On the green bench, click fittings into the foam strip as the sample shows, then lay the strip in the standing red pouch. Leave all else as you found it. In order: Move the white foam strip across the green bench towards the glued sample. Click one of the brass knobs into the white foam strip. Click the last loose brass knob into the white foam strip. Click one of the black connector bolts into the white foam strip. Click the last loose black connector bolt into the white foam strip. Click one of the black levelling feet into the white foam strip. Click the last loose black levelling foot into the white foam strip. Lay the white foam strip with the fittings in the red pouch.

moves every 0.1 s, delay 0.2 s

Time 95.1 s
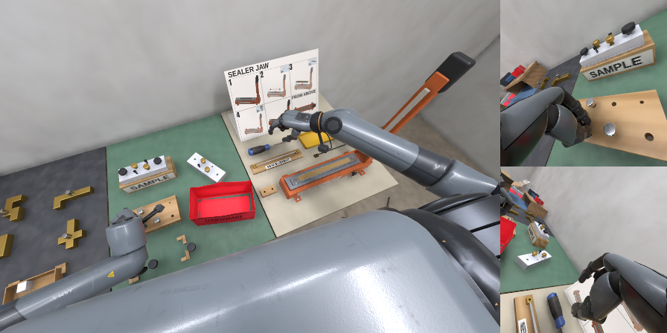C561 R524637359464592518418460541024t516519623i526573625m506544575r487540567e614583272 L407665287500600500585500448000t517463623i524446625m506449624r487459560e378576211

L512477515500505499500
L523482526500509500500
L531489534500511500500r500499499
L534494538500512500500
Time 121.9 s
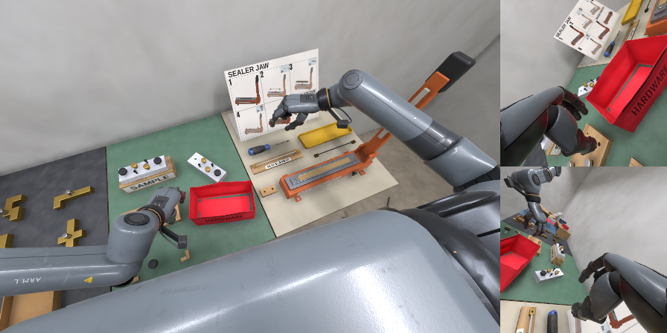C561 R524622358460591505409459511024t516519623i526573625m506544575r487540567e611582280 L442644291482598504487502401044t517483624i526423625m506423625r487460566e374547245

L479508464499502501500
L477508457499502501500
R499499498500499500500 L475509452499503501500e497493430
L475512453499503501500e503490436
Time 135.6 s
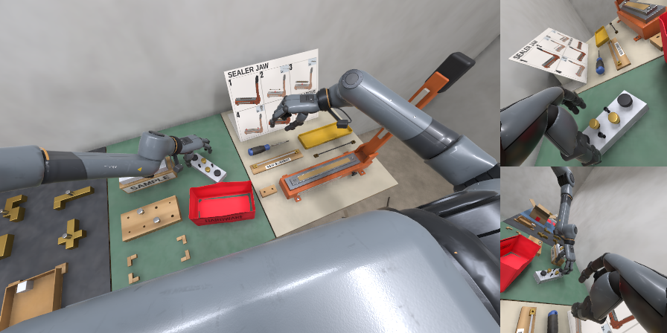C561 R524622357459591504409459510024t516519623i526573625m506544575r487540567e611581281 L451661350498600505436502423078t516501624i528406625m506406624r487460566e393557277

L504506497498498499500e504502504
L502505499
hold
hold
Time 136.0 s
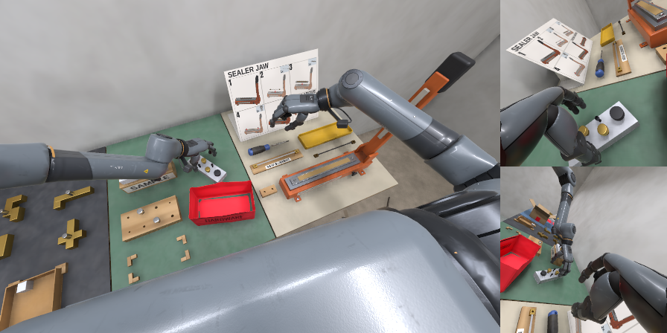C561 R524622357459591504409459510024t516519623i526573625m506544575r487540567e611581281 L455662348500600500441500419078t516501624i528406625m506406624r487460566e395556279

hold
hold
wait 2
L499507499
L499514498
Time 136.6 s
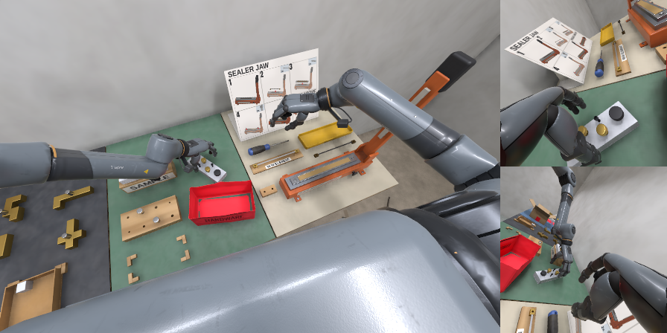C561 R524622357459591504409459510024t516519623i526573625m506544575r487540567e611581281 L455663348500600500441500419078t516501624i528406625m506406624r487460566e395556279

L500519499
L500520500
L500518499
L500514499
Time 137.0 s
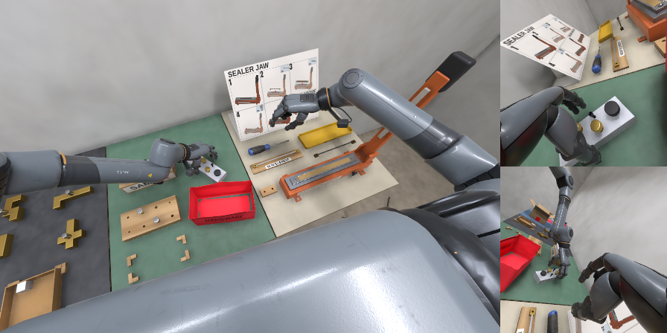C561 R524622357459591504409459510024t516519623i526573625m506544575r487540567e611581281 L455671347500600499441500419078t516501624i528406625m506406624r487460566e396564278

L499508500
L500503500
hold
hold
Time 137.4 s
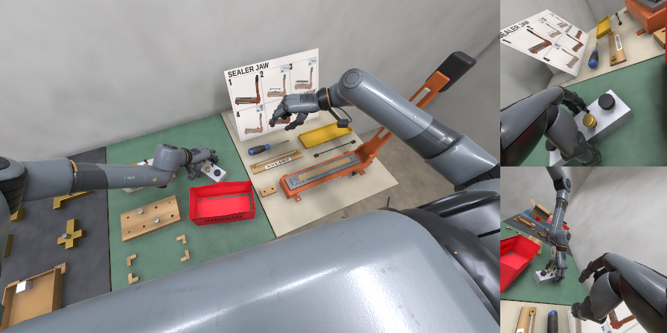C561 R524622357459591504409459510024t516519623i526573625m506544575r487540567e611581281 L455674348500600500441500419078t516501624i528406625m506406624r487460566e397568277

Lt500497500i500503500m500503500
Lt500495500i500505500m500505500
Lt500495500i500505500m500505500
Lt500495500i500505500m500505500
Lt500495500i500505500m500505500
Lt500495500i500505500m500505500
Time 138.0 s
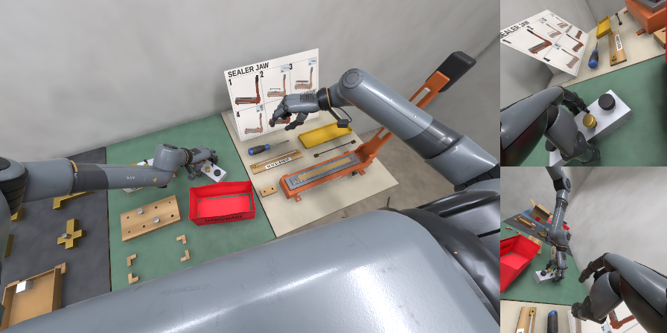C561 R524622357459591504409459510024t516519623i526573625m506544575r487540567e611581281 L455674347500600500441500419068t516496624i527411625m506411624r487460566e397568277

Lt500495500i500505500m500505500
Lt500495500i500505500m500505500
Lt500496500i500505500m500505500
Lt500496500i500501500m500499500
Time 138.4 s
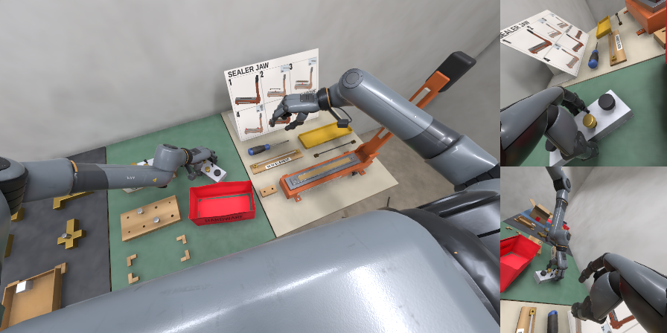C561 R524622357459591504409459510024t516519623i526573625m506544575r487540567e611581281 L455674347500600500441500419056t517490624i527417625m506418624r487460566e397568277

Lt501494500i500502500m500502500
Lt501487499i500506500m500506499r500500497
Lt501481498i499509499m500510498
Lt501482498r500500497
Lt501481497i499511499m500510498r500500497
Li499510499m500510498r500500497
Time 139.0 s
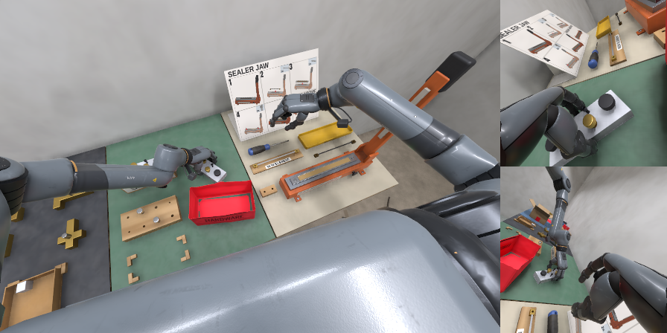C561 R524622357459591504409459510024t516519623i526573625m506544575r487540567e611581281 L455674347500600500441500419051t516487624i527420625m506419624r487460564e397568277

Lr500500497
L500498500
L500492500r500499497
L500484500
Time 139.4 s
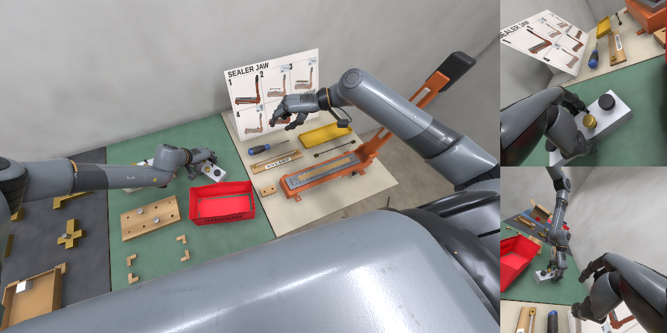C561 R524622357459591504409459510024t516519623i526573625m506544575r487540567e611581281 L455674347500600500441500419051t516487623i527420625m506420624r487460560e397568277

L500472500
L500462500500499500500r500499499
L501454498
L503450494500497500500
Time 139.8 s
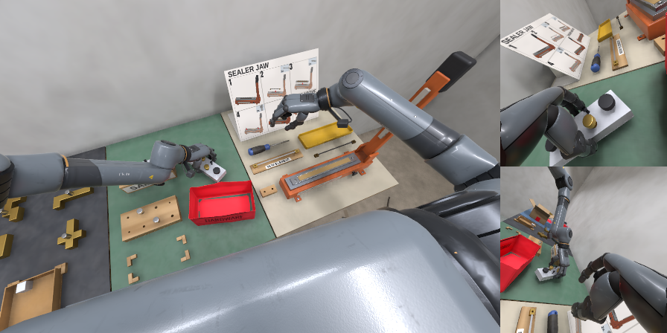C561 R524622357459591504409459510024t516519623i526573625m506544575r487540567e611581280 L455665347500600500441500419051t516487623i527420625m506420624r487459558e394557278

L508453484500492500500e494458494
L514461474500487500500e492467490
L517473467499484500500e494483491
L518484464499483500500e493495492
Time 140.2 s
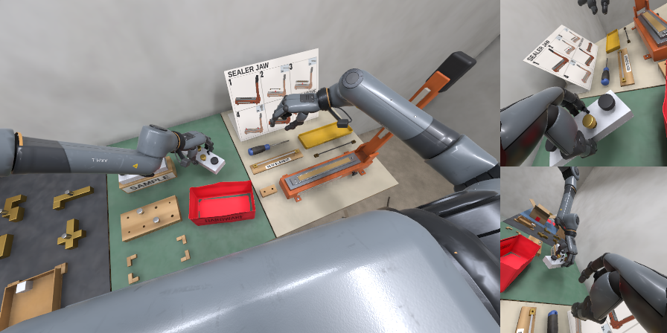C561 R524622357459591504409459510024t516519623i526573625m506544575r487540567e611581280 L457645342500600501449501414051t516487623i527420625m506420624r487458557e391540275

L518491463500482500500e498505497
L519493463500482500500e501509501
L520493464500482500500e504510506
L520494464499482500500e508513510
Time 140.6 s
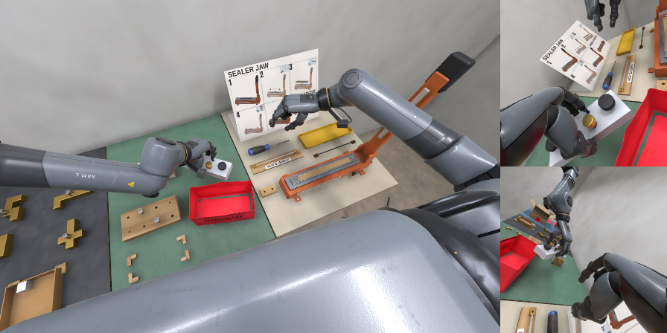C561 R524622358459591504409459510024t516519623i526573625m506544575r487540567e611581281 L465638327501600501474501403051t516487623i527420625m506420624r487458557e389541273

L519494464499483501500e511515513
L518496464500483501500e516518517
L515504472500486500500
L510513481500491500500
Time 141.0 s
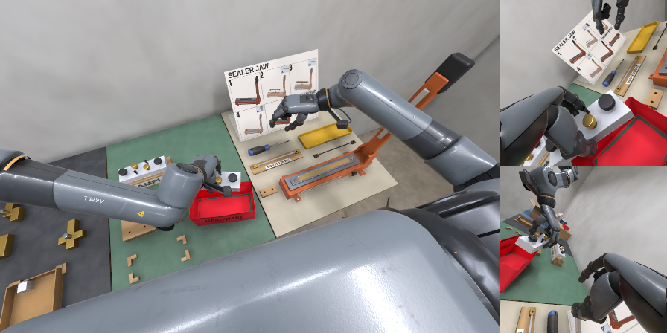C561 R524622358459591504409459510024t516519623i526573625m506544575r487540567e611582281 L473635311500600500501500400051t516487623i527420625m506420624r487458557e393547278

L505516490
L501514497499499500500
L500509500
hold
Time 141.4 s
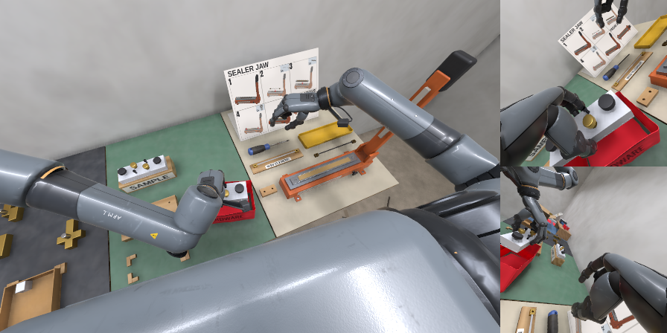C561 R524621357459591504409459510024t516519623i526573625m506544575r487540567e611581281 L477639303500600501513501401051t516487623i527420625m506420624r487458557e397555281

hold
L500500500
hold
hold
hold
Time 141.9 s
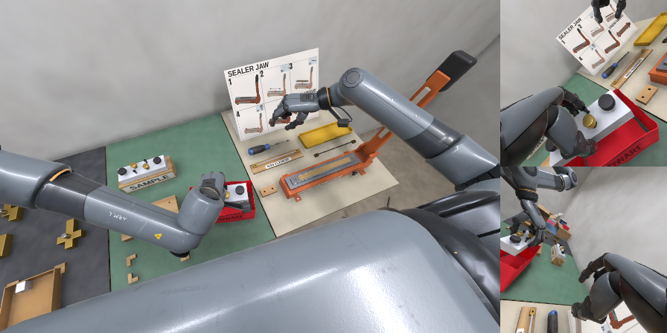C561 R524621357459591504409459510024t516519623i526573625m506544575r487540567e611581281 L477641304500600500513500401051t516487623i527420625m506420624r487458557e397555281

L500506499501500499500
L500513500502501498500t503481497r500499499e503506500
L500520500
L499525500501501499500
L500529499
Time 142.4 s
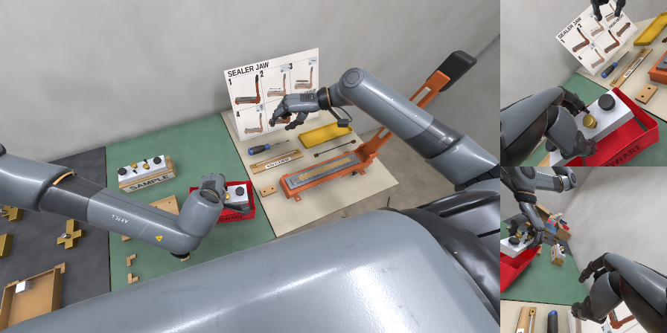C561 R524622358459591504409459510024t516519623i526573625m506544575r487540567e611581281 L477646304502600502512501401051t517487623i527420625m506420624r486457557e398559281

L500529500e507518500
L500529500e509517501
L500529499e508517500
L500526499t501480497i499511499m500510498
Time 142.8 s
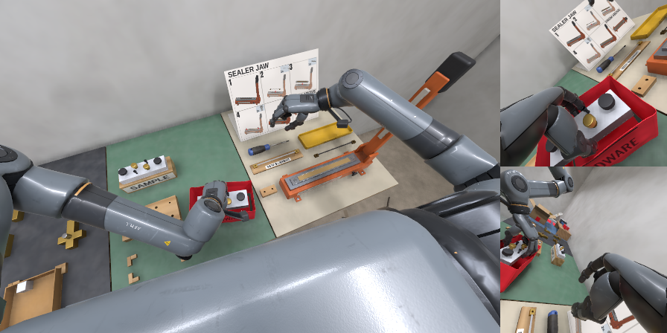C561 R524622357459591504409459510024t516519623i526573625m506544575r487540567e611581281 L477659304503600502512502401051t517487623i527420625m506420624r486457556e401567281

L500522500
L499517500
L499512499
L500509499
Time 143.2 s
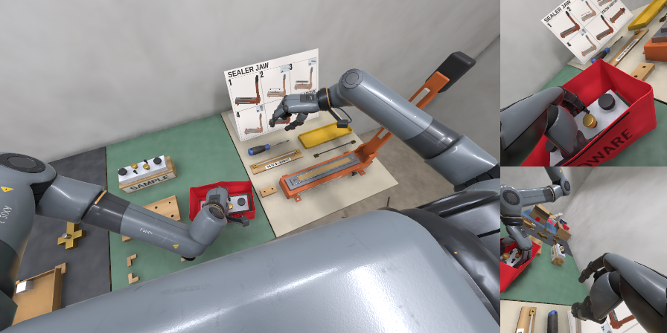C561 R524622357459591504409459510024t516519623i526573625m506544575r487540567e611581281 L477670304503600502512502401051t517487623i527420625m506420624r486457556e403574280

L500508500e504504501
hold
L500501500
hold
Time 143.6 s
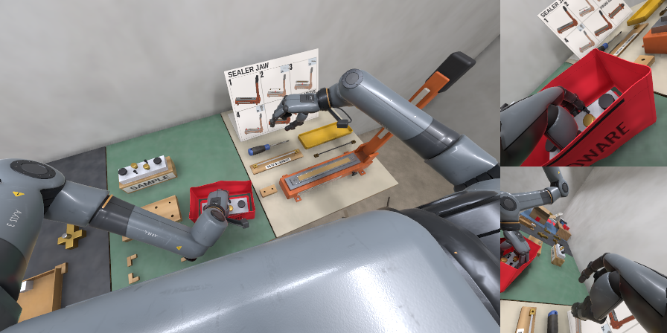C561 R524622357459591504409459510024t516519623i526573625m506544575r487540567e611581281 L477674304503600502512502401051t517487623i527420625m506420624r486457556e404576280

hold
hold
Lt501487499i500506499m500506499r500500502
Lt500498500i500499500m500498500r500501504
Lt500506500i501494500m500493500r500504507
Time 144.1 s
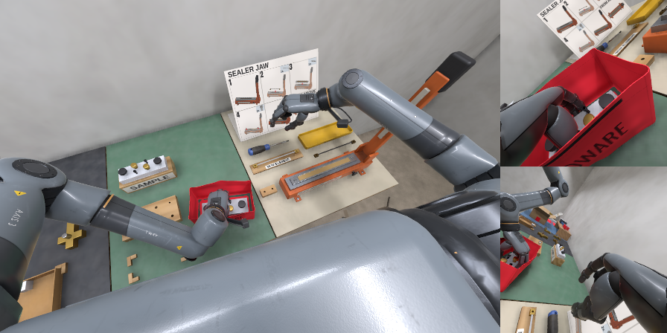C561 R524622357459591504409459510024t516519623i526573625m506544575r487540567e611581281 L477674304503600502512502401051t517487623i527419625m506419625r486457557e404576280

Lt500507500i501493500m500493500r500502508
Lt500507500r500501506
Lt500503500i500498500
hold
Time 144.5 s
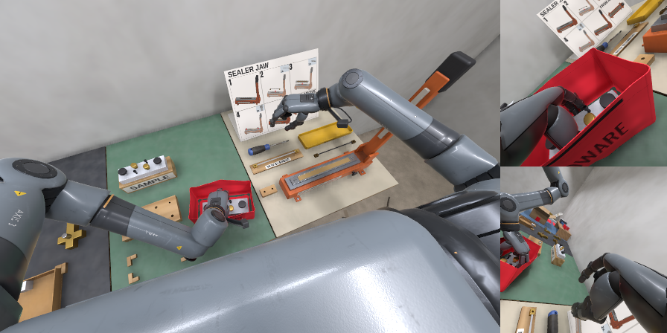C561 R524622357459591504409459510024t516519623i526573625m506544575r487540567e611581281 L477674304503600502512502401064t517493624i527413625m506413625r487460566e404576280

Lr500500501
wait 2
L500493500
L500486500
L500482501
